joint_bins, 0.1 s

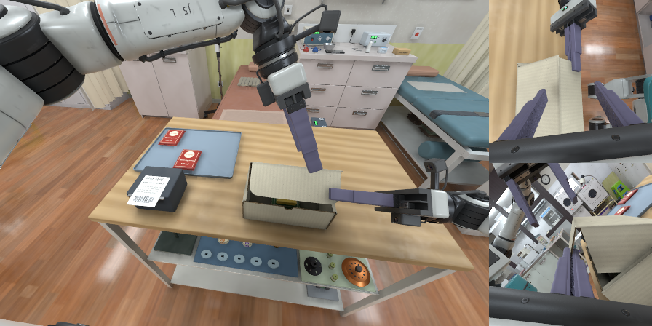R joints 56 65 -76 95 -7 64 -54, 423 -130 951, -4 100 0, 58 3 -81, 2. L joints 108 17 -91 78 -51 79 -18, 449 -56 1032, -18 -45 -87, -96 -13 26, 84. Torso joints 293. Base. Head 11 43. Camera 151 15 1267, 72 14 -68, 19 -98 0

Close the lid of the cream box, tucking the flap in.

130 129 126 130 129 128 142 0 125 124 128 123 128 129 124 168 128 128 128 128 128 128
